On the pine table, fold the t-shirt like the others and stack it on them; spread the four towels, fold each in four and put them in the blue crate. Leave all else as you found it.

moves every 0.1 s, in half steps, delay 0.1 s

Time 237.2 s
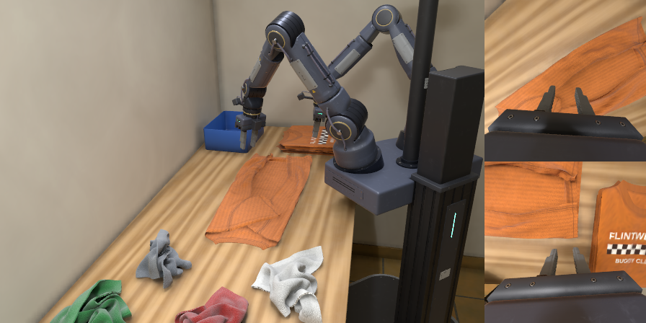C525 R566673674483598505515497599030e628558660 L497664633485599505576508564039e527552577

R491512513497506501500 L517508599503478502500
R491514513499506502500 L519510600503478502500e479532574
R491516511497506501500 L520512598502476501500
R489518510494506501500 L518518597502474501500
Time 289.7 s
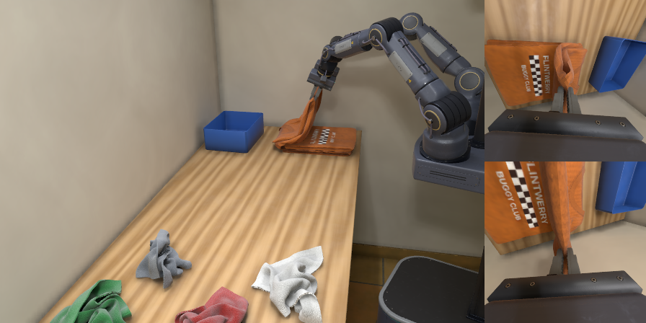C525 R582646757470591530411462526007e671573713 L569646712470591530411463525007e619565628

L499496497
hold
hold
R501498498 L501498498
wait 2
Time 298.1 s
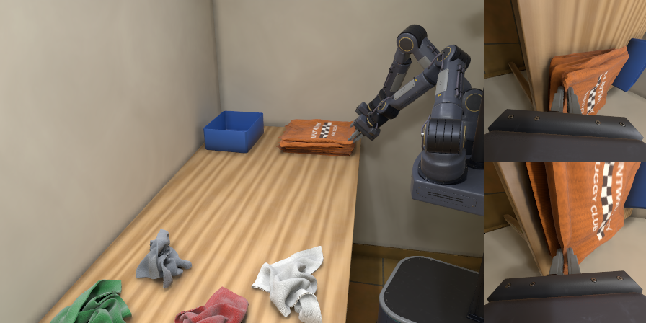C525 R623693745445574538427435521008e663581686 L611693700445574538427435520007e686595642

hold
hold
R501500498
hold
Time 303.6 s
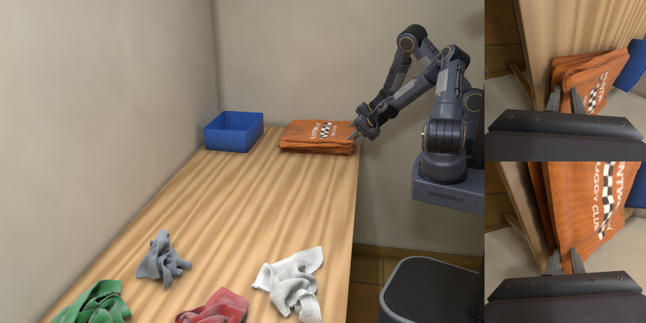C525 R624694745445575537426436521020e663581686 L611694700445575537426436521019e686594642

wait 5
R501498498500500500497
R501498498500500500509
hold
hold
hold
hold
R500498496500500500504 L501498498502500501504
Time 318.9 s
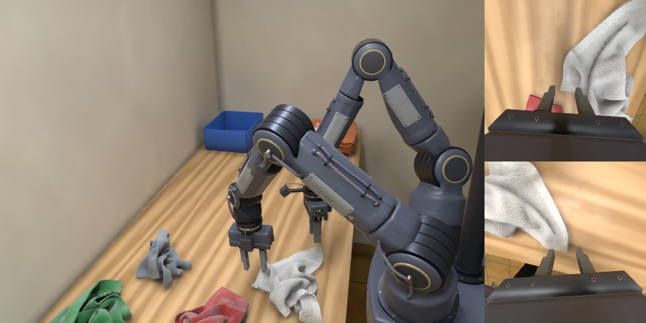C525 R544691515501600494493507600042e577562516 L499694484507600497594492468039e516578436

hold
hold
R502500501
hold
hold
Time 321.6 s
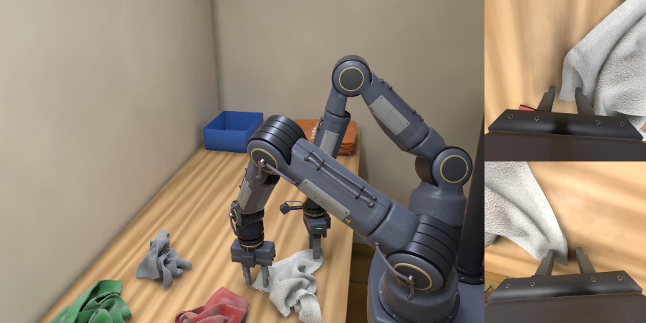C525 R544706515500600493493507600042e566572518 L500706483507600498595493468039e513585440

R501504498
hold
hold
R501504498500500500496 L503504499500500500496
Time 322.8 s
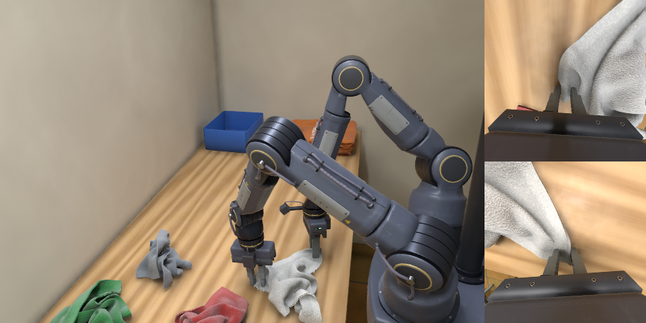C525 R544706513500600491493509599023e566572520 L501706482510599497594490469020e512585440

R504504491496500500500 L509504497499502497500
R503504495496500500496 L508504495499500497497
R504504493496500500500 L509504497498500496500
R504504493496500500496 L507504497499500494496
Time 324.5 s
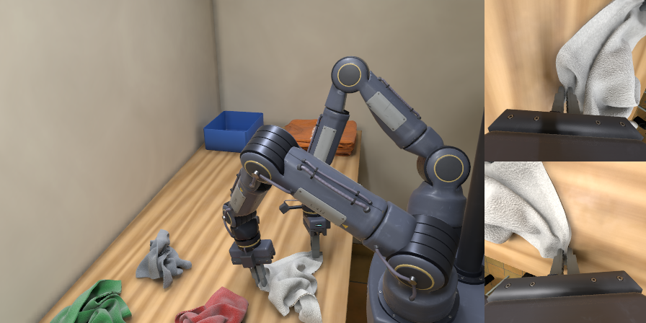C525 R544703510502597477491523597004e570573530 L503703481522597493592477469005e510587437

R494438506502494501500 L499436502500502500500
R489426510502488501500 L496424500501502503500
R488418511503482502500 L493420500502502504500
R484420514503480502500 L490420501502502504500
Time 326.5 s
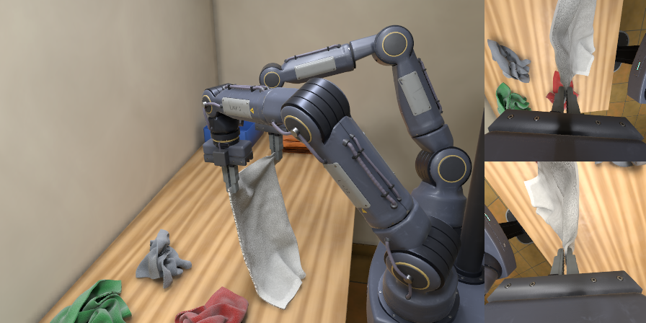C525 R516630532503600496421505561004e590558527 L486630484504600499590495456005e529563422

R469454525506476506500 L483452504
R476466518505482503500 L487464501502502504500
R482476513503488502500 L490476501
R491486506502492501500 L494486498501502503500
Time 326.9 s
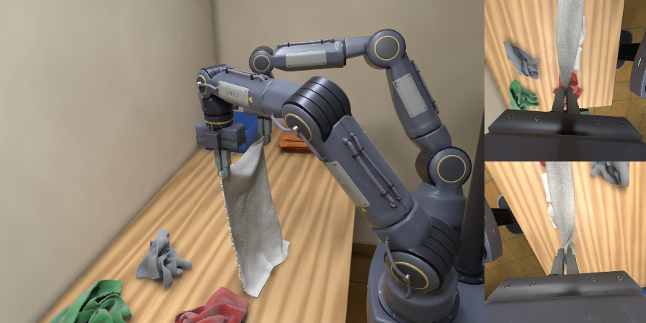C525 R509621537500600500412500548004e587560528 L482621485501600500589499455005e529563423

R499494502
hold
L503500499
hold
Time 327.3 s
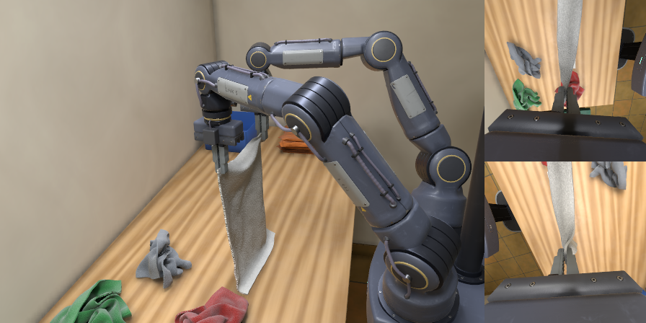C525 R508620538500600500411500546004e586560528 L481620485500600500589500454005e529563423

hold
hold
hold
hold
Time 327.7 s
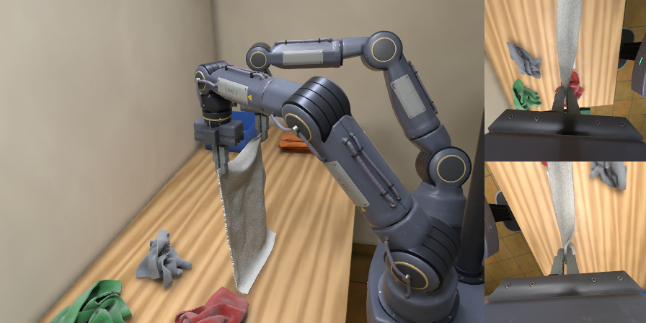C525 R508620538500600500411500546004e586560528 L481620485500600500589500454005e529563423

hold
hold
hold
hold
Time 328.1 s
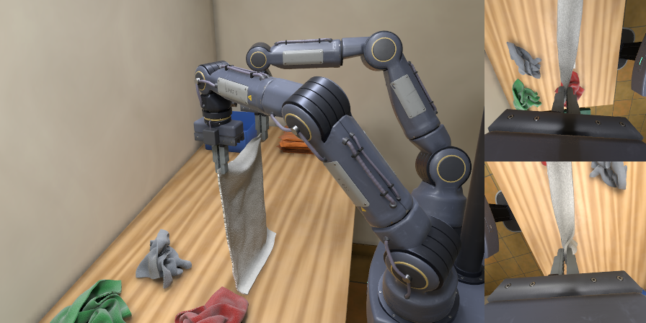C525 R508620538500600500411500546004e586560528 L481620485500600500589500454005e529563423

hold
hold
hold
hold
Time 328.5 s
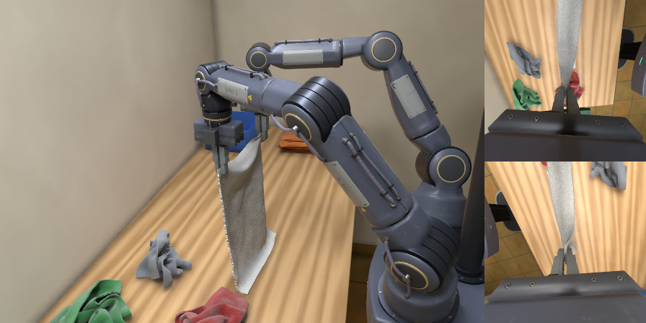C525 R508620538500600500411500546004e586560528 L481620485500600500589500454005e529563423

hold
hold
hold
hold
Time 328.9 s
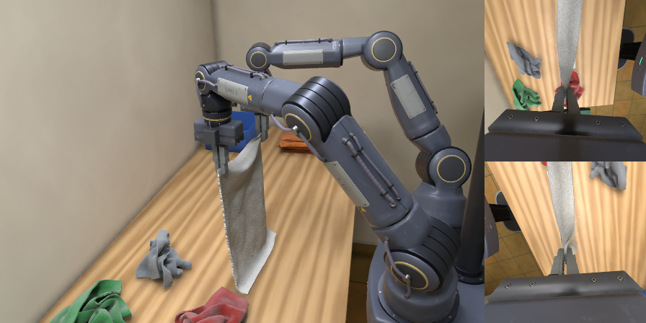C525 R508620538500600500411500546004e586560528 L481620485500600500589500454005e529563423

hold
hold
hold
R503496499e495498492 L503496499
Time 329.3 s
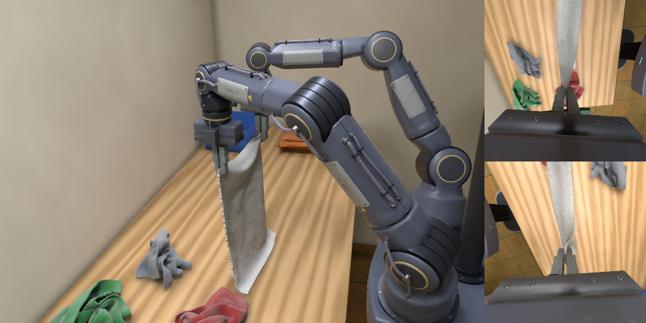C525 R508620538500600500411500546004e586560528 L481620485500600500589500454005e529563423

R503488499e495490492 L503488499e499492502
R501472498e495474497 L503472499e499476502
R503458499e496462502 L501458498e499462502
R503452499e497456501 L501452498e499456502
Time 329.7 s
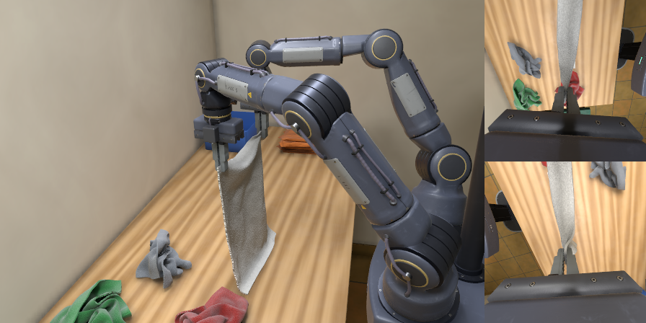C525 R508616538500600500411500546004e586555527 L481616485500600500589500454005e529558423

R503456499e497458501 L503456499e497458501
R503468499e496468500 L503468499e497468501
R503486499e496486502 Le497486501
hold
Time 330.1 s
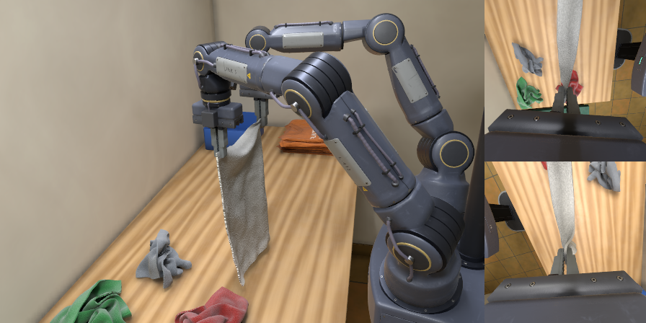C525 R508609538500600500411500546004e586548527 L481609485500600500589500454005e529551423

hold
hold
hold
hold
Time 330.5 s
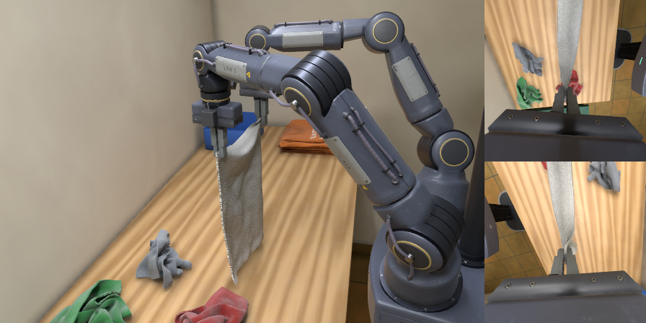C525 R508609538500600500411500546004e586548527 L481609485500600500589500454005e529552423

B501497500
B503492501
L502498501 B507486502
B510480503
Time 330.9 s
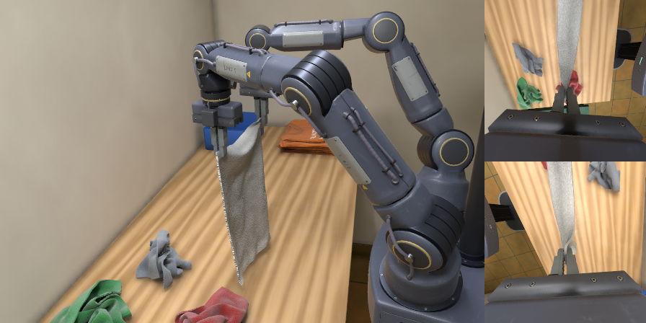C525 R508609539500600500411500545004e586548530 L481609487500600500589500455005e529552426

B512473504
B515468506
B518462506
B520457506
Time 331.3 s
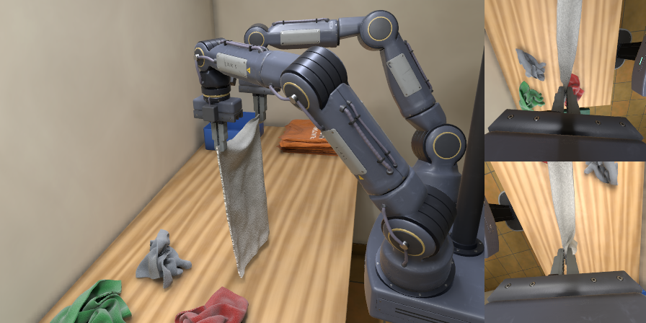C525 R508609551500600500410500544004e585548544 L481609498500600500590500456005e530552439

B522452507
B524448509
B527443509
B528440509
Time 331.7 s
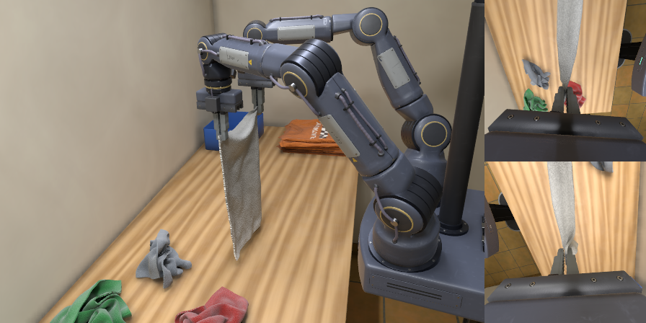C525 R506609571500600500409500542004e584548566 L481609517500600500591500458005e531552460

B529437510
B531434511
B532432511
B532433510
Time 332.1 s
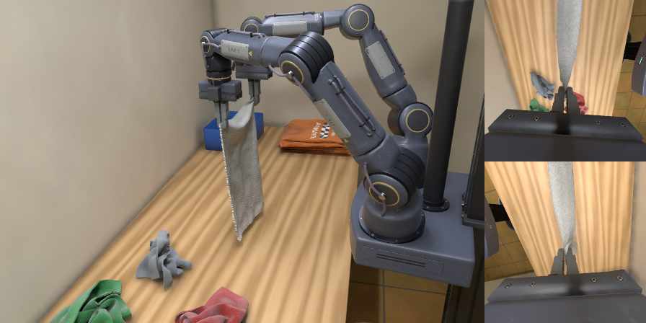C525 R504609597500600500408500540004e582548595 L480609543500600500592500460005e532552487

B533429511
B533429511
B532430510
B532433510
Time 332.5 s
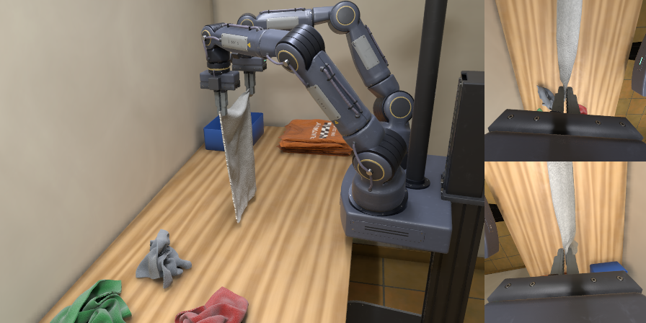C525 R500609626500600500407500537004e579548626 L478609571500600500593500463005e532552516

B532433511
B530436510
B529437510
B528440509
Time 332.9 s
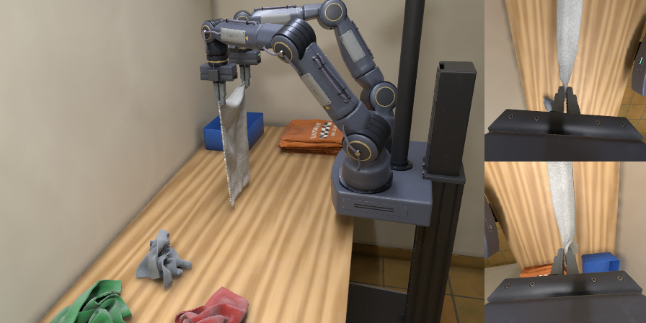C525 R496609652500600500406500534004e574548654 L476609596500600500594500466005e531552544

B526444509
B524448508
B522453507
B520458506
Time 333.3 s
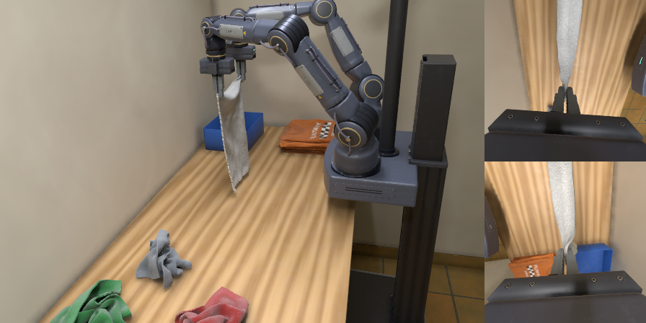C525 R492609676500600500405500532004e571548677 L473609620500600500595500468005e530552566

B517463506
B514469505
B512474504
B509480503
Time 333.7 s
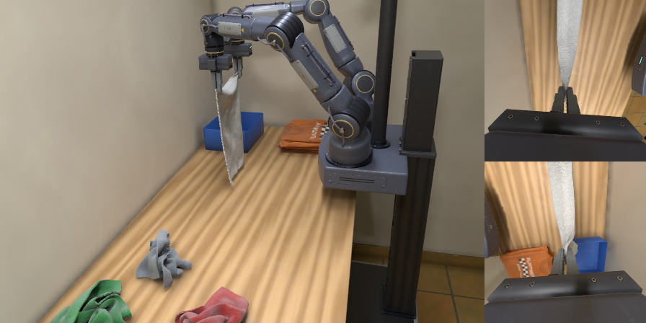C525 R489609688500600500405500530004e568548691 L471609632500600500595500469005e529552579

B506487502
B503493501
hold
hold
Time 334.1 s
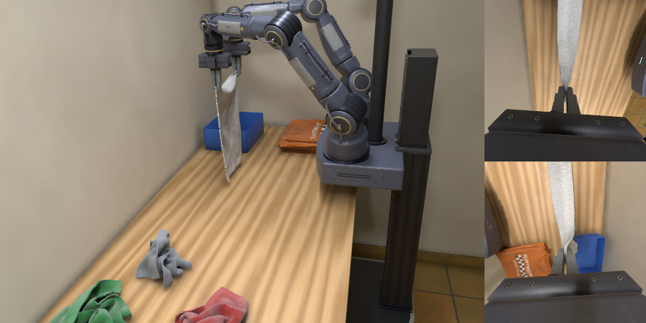C525 R488609693500600500405500530004e567548695 L471609637500600500595500470005e528552583

hold
hold
hold
hold
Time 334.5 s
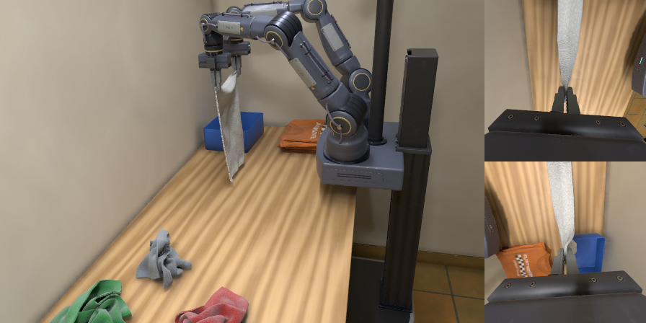C525 R488609693500600500405500530004e567548695 L471609636500600500595500470005e528552583

hold
hold
hold
hold
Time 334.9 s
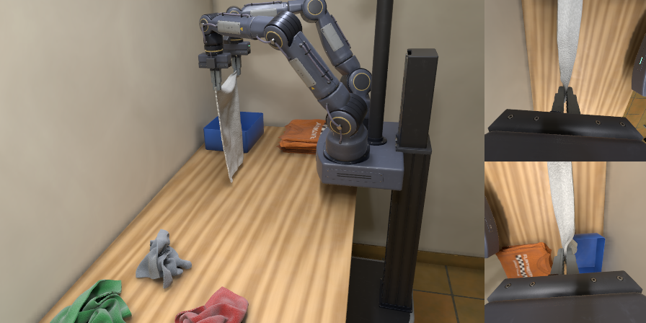C525 R488609693500600500405500530004e567548695 L471609636500600500595500470005e528552583

hold
hold
hold
hold
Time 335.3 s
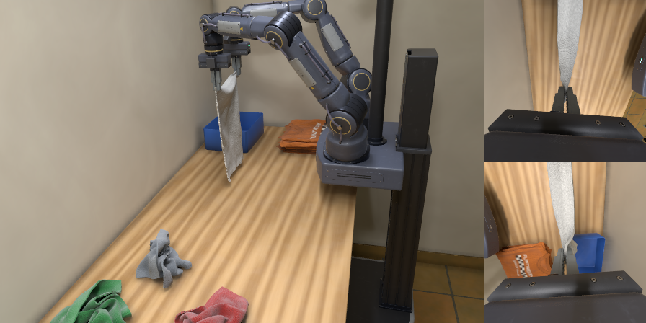C525 R488609693500600500405500530004e567548695 L471609636500600500595500470005e528552583

hold
hold
hold
hold
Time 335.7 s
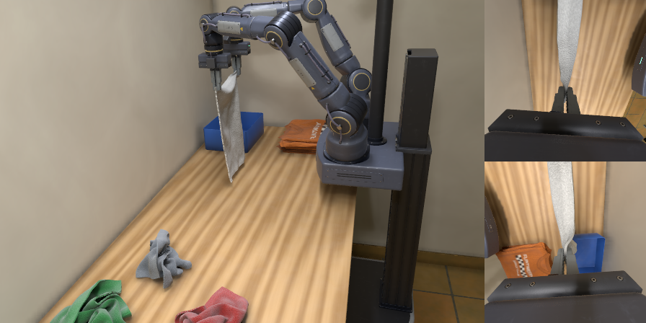C525 R488609693500600500405500530004e567548695 L471609636500600500595500470005e528552583

hold
hold
hold
hold
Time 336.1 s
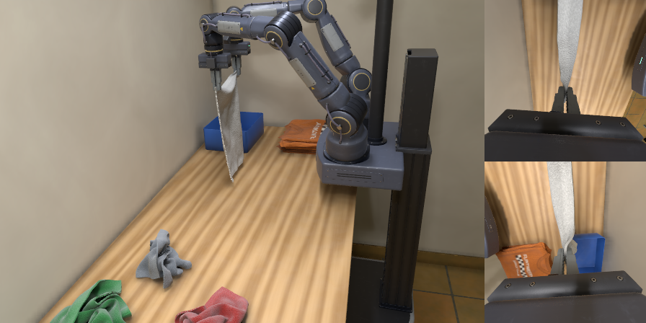C525 R488609693500600500405500530004e567548695 L471609636500600500595500470005e528552583

hold
hold
hold
hold
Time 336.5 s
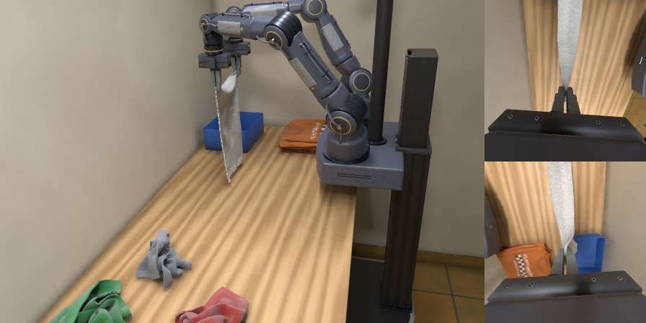C525 R488609693500600500405500530004e567548695 L471609636500600500595500470005e528552583

hold
hold
hold
hold
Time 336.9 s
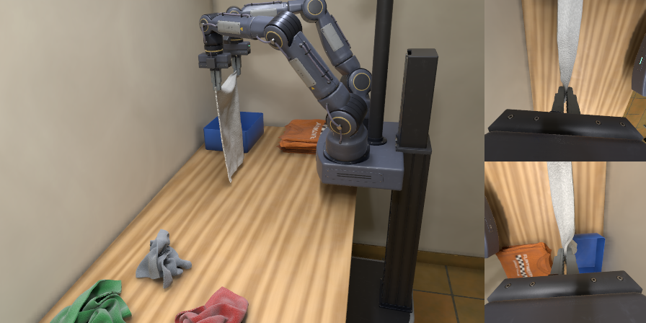C525 R488609693500600500405500530004e567548695 L471609636500600500595500470005e528552583

hold
hold
R488494497501500506500 L489494495501500506500
R472490496502498511500 L473490490502498511500
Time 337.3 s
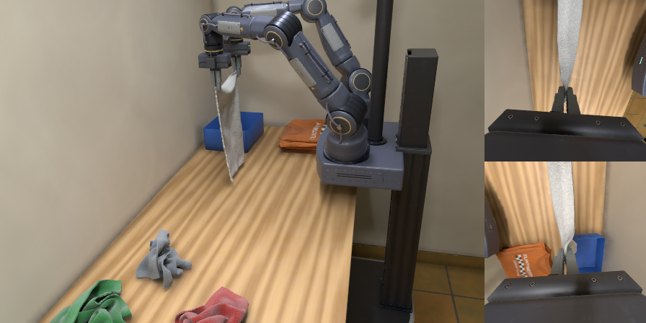C525 R487609693499600500405499530004e567549695 L470609636499600500595501470005e528552583

R455486492505498515500 L456486486506498516500
R443486492506498520500 L446486484506498520500
R433486490508498524500 L434484481507498526500
R425486490509498527500 L428486480508496529500
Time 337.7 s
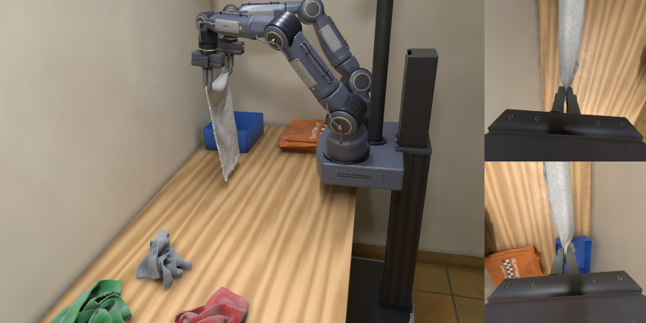C525 R476606691485599504405485528004e563550693 L459606633485599504595515471005e528552581

R422488488508498529500 L425488480508496529500
R421490490508498529500 L423490484508498529500
R422494492507498526500 L422494485509498527500
R422498492506498523500 L423498486508500524500
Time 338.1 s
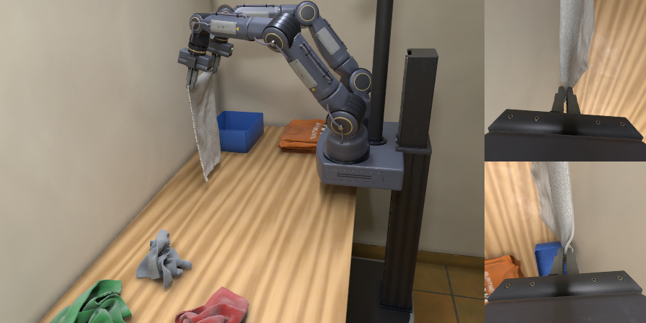C525 R459604689467594509409466525004e557554689 L442604630467594509591534475005e526553580

R422500492505500522500 L422500488505500522500
R424502492506500520500 L424502489504500519500
R426506493506500520500 L424506489504500519500
R426510493506500520500 L427510488506500520500
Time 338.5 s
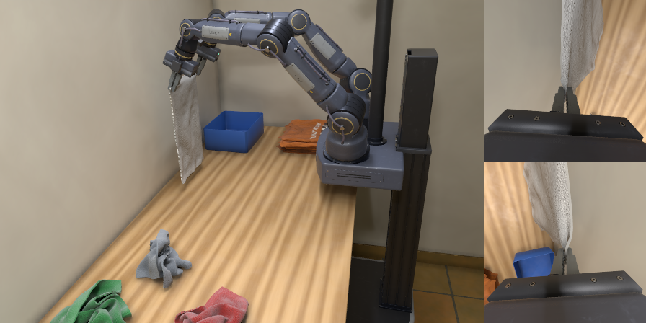C525 R443605688454588513415453523005e548562685 L426605627455588513585547476005e521558581

R431514493506500523500 L430514491507498526500
R442520494507500526500 L441520493507498526500
R483532494504500519500 L481532493505500518500
R525542490 L524540489
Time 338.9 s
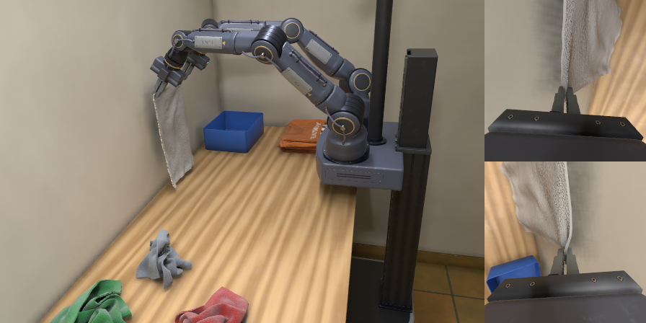C525 R431610686442580516423440521005e544565682 L414610626442580516577560479005e518560579

R559534486498500499500 L557532485498500499500
R575524484498500492500 L571524482497500493500
R576520482498500489500 L576522482497500491500
R574526481498500489500 L574526481496500488500
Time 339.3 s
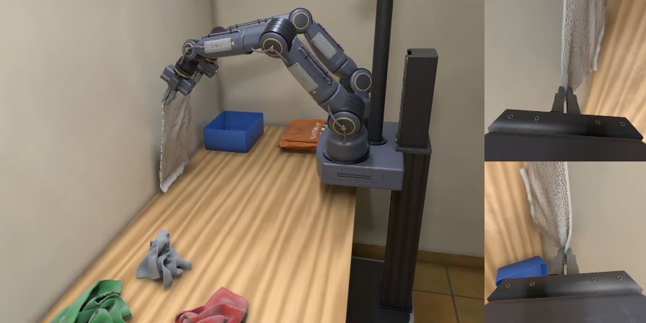C525 R446617682445582515421443522005e554556683 L429617621445582515579557478005e526554573

R568534482496500488500 L568534482496500488500
R567542484497500486500 L566542483497500486500
R565548484497500486500 L563548483497500486500
R563550483497500486500 L563548483497500486500
